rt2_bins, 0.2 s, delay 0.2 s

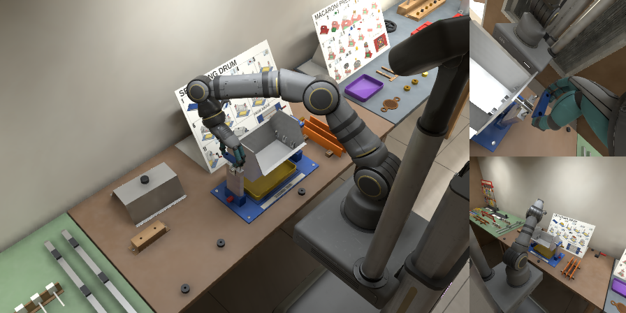R 401 213 204, 2 1 -100, -100 4 -2, 46, tips 12 11 104, 21 75 105, 5 64 105. Base. Camera -241 804 1116, 50 -48 -72, -69 -72 -1

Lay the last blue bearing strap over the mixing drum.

0 128 127 128 128 127 129 155 128 128 128 127 127 128 128 128 128 128 128 128
